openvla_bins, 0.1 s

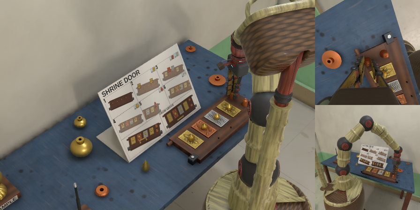R 323 -54 2056, -1 73 68, 40 63 -67, 20. Base. Camera 1422, 1 -73 -69

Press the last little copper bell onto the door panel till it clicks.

128 129 128 128 128 128 65 128 128 128
